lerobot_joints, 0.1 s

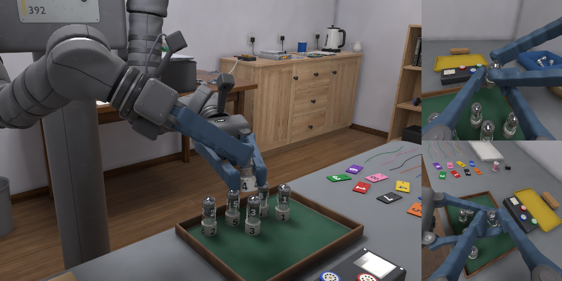R joints 38 -12 -22 75 64 -79 139, 654 179 152, 35 78 -51, 92 -18 35, 20. L joints 5 -9 6 105 36 -40 152, 665 188 118, 97 -18 -16, -19 -98 -7, 24. Camera 1081 -72 346, -85 41 -34, 43 90 1
{"right_j1.pos": 37.9, "right_j2.pos": -12.0, "right_j3.pos": -21.7, "right_j4.pos": 74.8, "right_j5.pos": 63.8, "right_j6.pos": -79.0, "right_j7.pos": 138.8, "right_grip.pos": 16, "left_j1.pos": 4.9, "left_j2.pos": -9.3, "left_j3.pos": 6.5, "left_j4.pos": 105.5, "left_j5.pos": 35.7, "left_j6.pos": -39.6, "left_j7.pos": 152.1, "left_grip.pos": 19}

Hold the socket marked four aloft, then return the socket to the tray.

{"right_j1.pos": 37.9, "right_j2.pos": -12.1, "right_j3.pos": -21.8, "right_j4.pos": 75.8, "right_j5.pos": 63.5, "right_j6.pos": -79.7, "right_j7.pos": 139.6, "right_grip.pos": 0, "left_j1.pos": 4.9, "left_j2.pos": -9.6, "left_j3.pos": 6.6, "left_j4.pos": 105.9, "left_j5.pos": 35.4, "left_j6.pos": -39.6, "left_j7.pos": 152.2, "left_grip.pos": 0}
